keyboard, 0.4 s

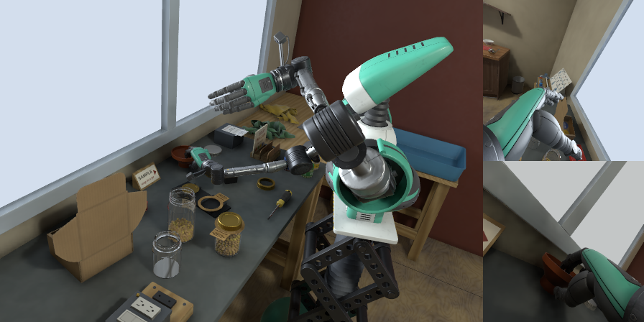R -134 815 1422, -39 66 64, -36 -75 56, 28, tips 15 25 124, 24 68 125, 6 68 125, -10 40 66, -21 39 60. L -12 339 968, -81 49 32, 40 7 91, 96, tips 15 12 123, 21 -106 124, 4 -106 125, -13 -107 122, -28 -104 102. Base. Camera 862, 5 49 87, 99 -11 0

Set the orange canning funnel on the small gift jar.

R> w1 x9 thumb 0 6 0 index 0 -5 0 middle 0 -5 0
